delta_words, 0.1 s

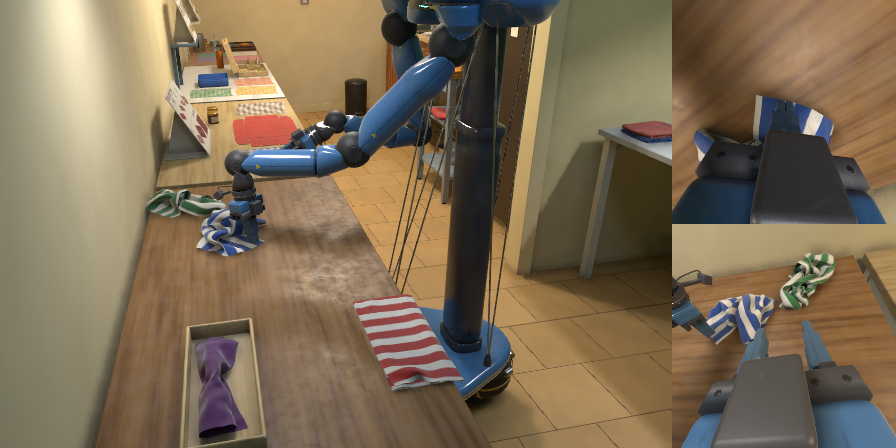R -198 573 1734, -84 47 -25, -29 0 96, 50. L -253 714 1448, 11 99 -8, -56 -1 -83, 0. Base. Camera 1540, -1 42 91, 100 2 0

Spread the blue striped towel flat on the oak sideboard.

L right 0 open 40 B500500500
